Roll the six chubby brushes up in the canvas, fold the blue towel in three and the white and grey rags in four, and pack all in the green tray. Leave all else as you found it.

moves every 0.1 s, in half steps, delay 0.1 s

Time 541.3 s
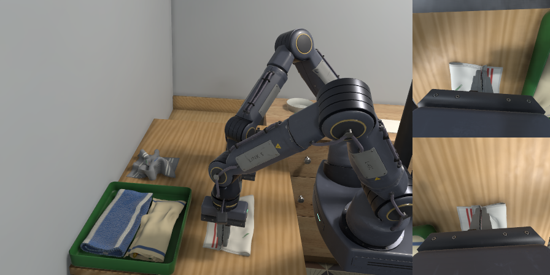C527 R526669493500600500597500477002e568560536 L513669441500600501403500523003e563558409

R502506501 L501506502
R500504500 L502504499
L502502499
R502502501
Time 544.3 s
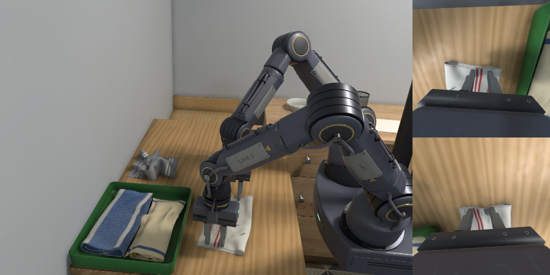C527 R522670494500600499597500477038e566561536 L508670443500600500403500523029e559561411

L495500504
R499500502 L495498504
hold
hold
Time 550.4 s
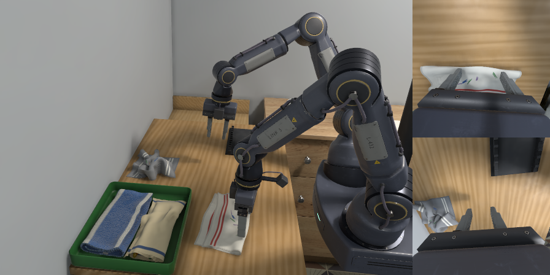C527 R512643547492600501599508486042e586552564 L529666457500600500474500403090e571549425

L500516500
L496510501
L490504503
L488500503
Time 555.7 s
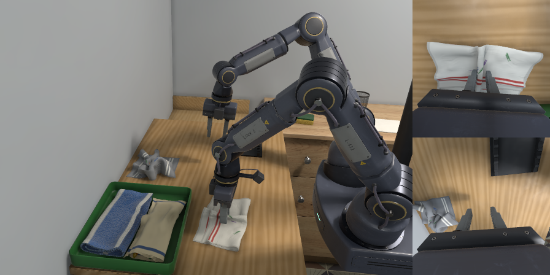C527 R512643547492600501599508486042e586552564 L516670468500600500475500403021e559556434

hold
L502502499500500500497
hold
L502502499500500500497
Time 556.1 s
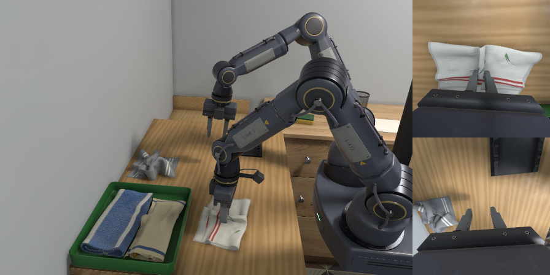C527 R512643547492600501599508486042e586552564 L516670468500600500475500403015e559556434

hold
L501502498500500500497
hold
hold
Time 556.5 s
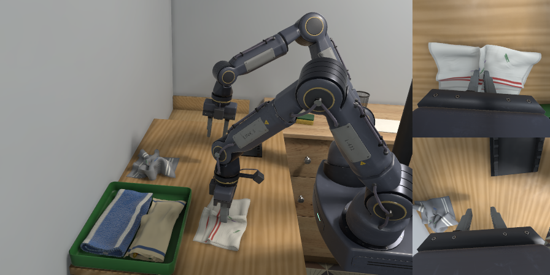C527 R512643547492600501599508486042e586552564 L516670468500600500475500403011e559556434

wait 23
L502502499500500500497
L502502499500500500497
L502502499500500500497
L502502499500500500497
L502502499500500500497
hold
hold
L501502498500500500495
L501502498500500500495
hold
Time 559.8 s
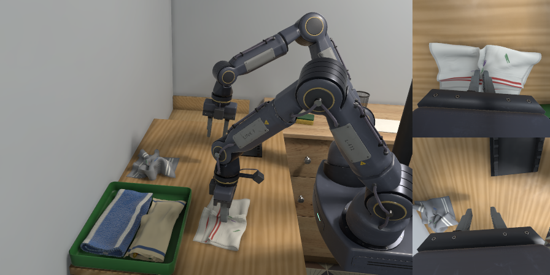C527 R512643547492600501599508486042e586552564 L516670468500600500475500403009e559556433

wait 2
L504498499
L504494499
L502488499
L502480499
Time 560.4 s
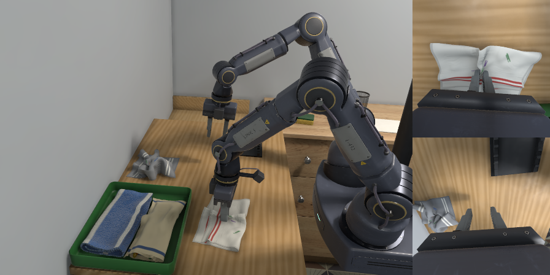C527 R512643547492600501599508486042e586552564 L516669468500600500475500403007e560555433

L502472499
L502468499
L500468500
L500468500
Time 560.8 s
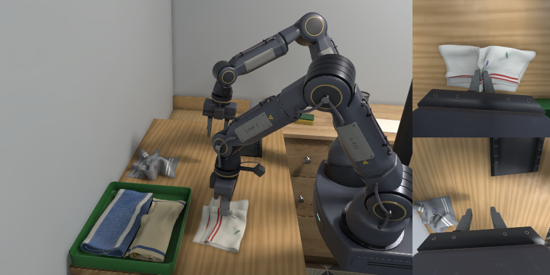C527 R512643547492600501599508486042e586552564 L516663468500600500475500403007e563553432

L501470498
L502474499
L502482499
L502488499
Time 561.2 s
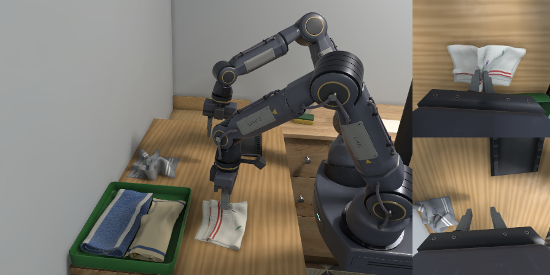C527 R512643547492600501599508486042e586552564 L516658468500600500475500403007e565551430

hold
hold
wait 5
R496500501
R488504501501500502500
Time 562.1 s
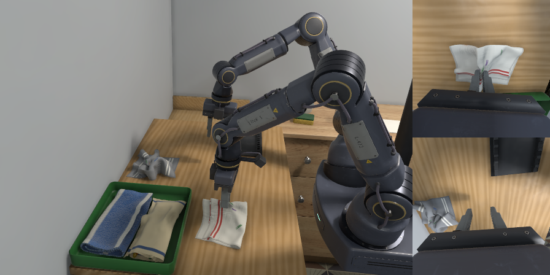C527 R512643547492600501599508486042e586552564 L516657468500600500475500403007e566551430

R472508505 L499500498
R458512507501500502500
R445518511501500502500
R437520511501500504500 L502498499
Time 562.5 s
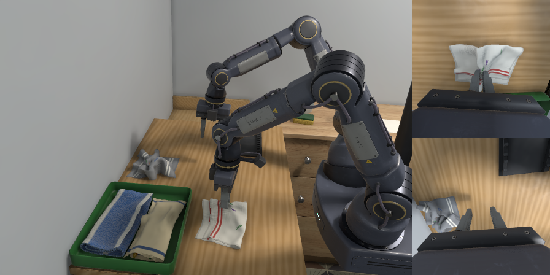C527 R505646548491600501599509486042e581555564 L516657468500600500475500403007e566551430

R431520513
R431520513499500504500
R433522514499500504500
R433520514501500504500
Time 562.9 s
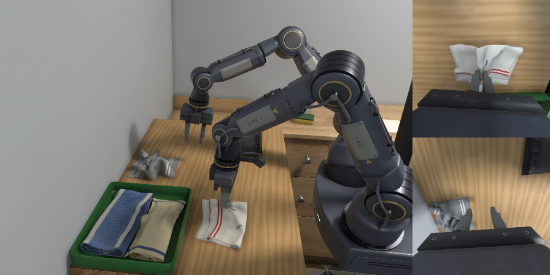C527 R488651552488599501598512486042e568566563 L516657468500600500475500403007e566551430

R441518510501500504500
R453514509501500504500
R469508506
R480504503
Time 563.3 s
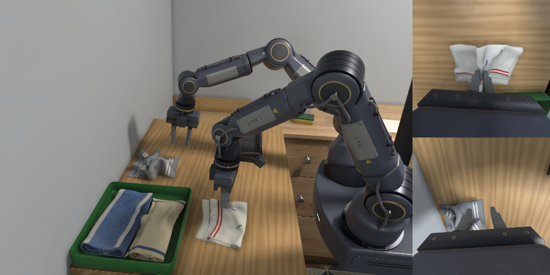C527 R478654554487599502598513486042e561572561 L516657468500600500475500403007e566551430

R492502500
hold
hold
hold
L502494499
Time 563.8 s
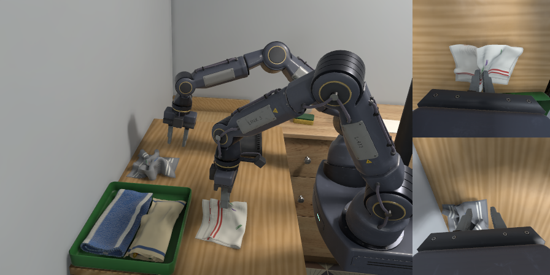C527 R476655554487599502598514486042e559575561 L516657468500600500475500403007e566551430

L502490499
L502480499
L500474500500502500500
L500464500
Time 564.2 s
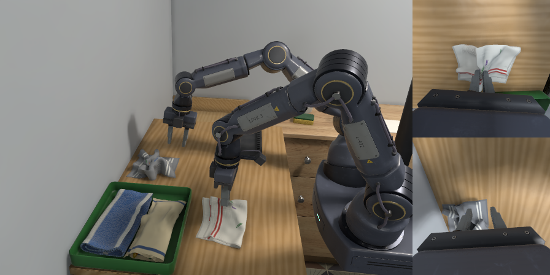C527 R476655554486599502598514486042e559575561 L516655468500600500475500403007e567551430

L500460500500504500500
L499458498
L499460496500504500500
L494462493499508502500
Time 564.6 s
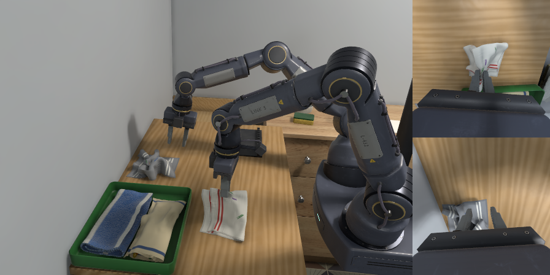C527 R476655554486599502598514486042e559575561 L515646468500600500473501404007e571548427

L489468491499514502500
L484472488499520502500
L481478484499528502500
L481482482499532504500
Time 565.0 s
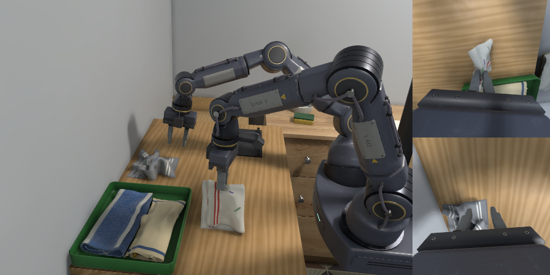C527 R476655554486599502598514486042e559575561 L512640466499600500462499408007e572548426

L478484481499532504500
L476484480499532504500
L476484482499530504500
L476484482499530504500
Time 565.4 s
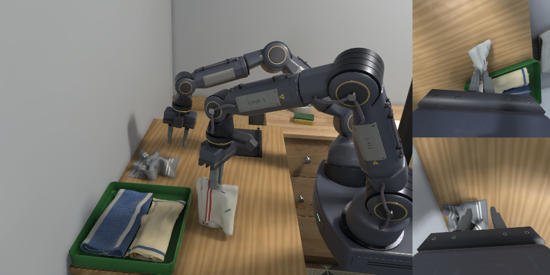C527 R476655554486599502598514486042e559575561 L507637462496600500442497419007e572548424

L476484482499532504500
L478484481499532502500
L478484481499530504500
L481486484499526504500
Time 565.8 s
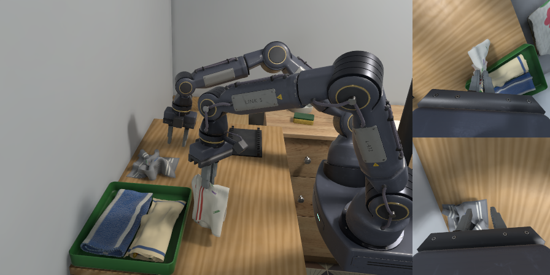C527 R476655554486599502598514486042e559575561 L502634458494600500425495434007e571549422

L482488486499524504500
L489490491501518502500
L494494493500510500500
L497496497500504500500
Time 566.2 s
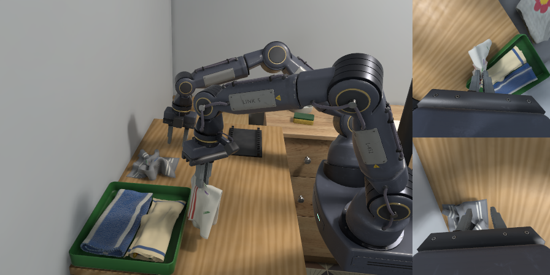C527 R476655554486599502598514486042e559575561 L499632456492600502416494446007e570550420

hold
hold
hold
hold
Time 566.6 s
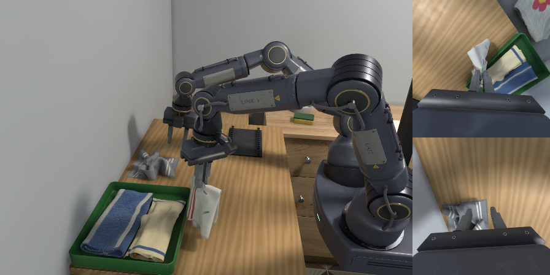C527 R476655554486599502598514486042e559575561 L498632456492600502415494447007e570550420

hold
hold
hold
hold
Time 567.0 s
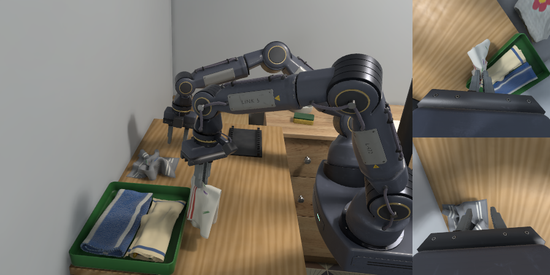C527 R476655554486599502598514486042e559575561 L498632456492600501415494447007e570550420

hold
hold
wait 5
L498498499499502502500
L488496495499506504500
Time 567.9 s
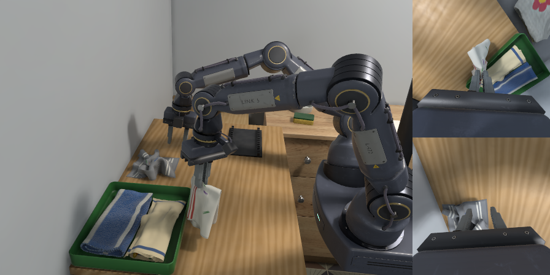C527 R476655554486599502598514486042e559575561 L498632455492600501415494447007e570550420

L475494490498512507500
L461494488494516510500
L448492485493520512500
L439490483493524514500
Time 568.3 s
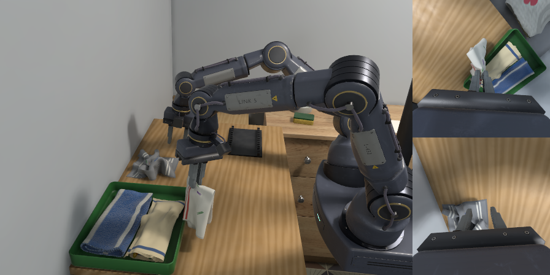C527 R476655554486599502598514486042e559575561 L492631454486599500411488456007e567552420

L437490482493526514500
L437490480492526515500
L437490482492526517500
L437490482492526517500
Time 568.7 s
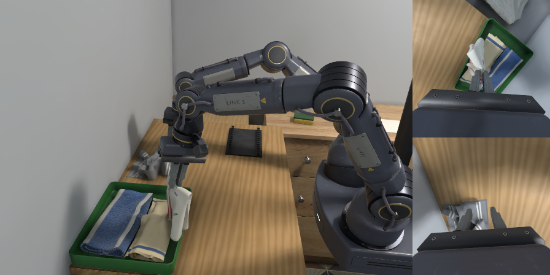C527 R476655554486599502598514486042e559575561 L480630450478597498407478471007e563554421

L438490484492526517500
L436492486492526517500
L435494489495522518500
L433498491497518519500
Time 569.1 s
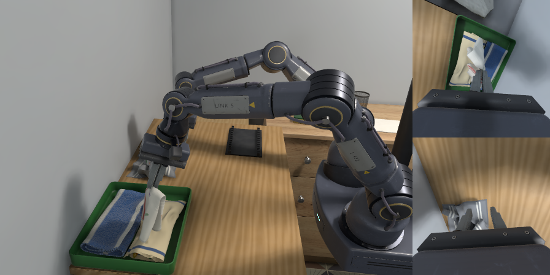C527 R476655554486599502598514486042e559575561 L464628447465594499407465493004e557560420

L432500496499514521500
L432502500499512521500
L432504502500510523500
L432506502502510522500
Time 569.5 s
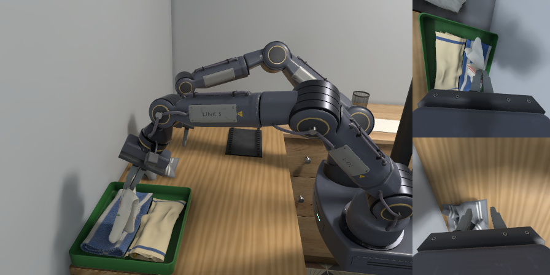C527 R476655554486599502598514486042e559575561 L449628446452588502412452503004e551565421

L434506501502510522500
L436506503502510522500
L441504506501510520500
L453502502500508516500
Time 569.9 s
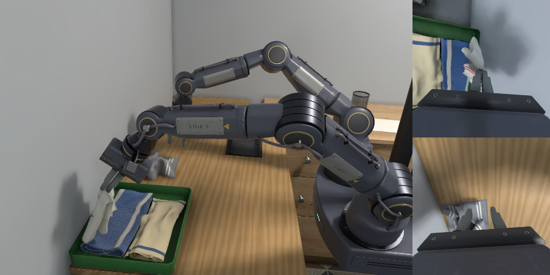C527 R476655554486599502598514486042e559575561 L435630447439579507421439508004e545572421

L467502501499504513500
L482500501500502508500
L492498502
hold
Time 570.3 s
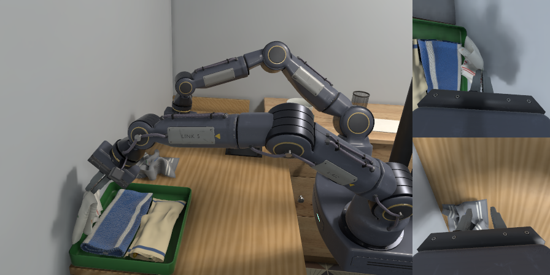C527 R476655554486599502598514486042e560575561 L429631447434575509426433510004e543576422

hold
hold
hold
hold
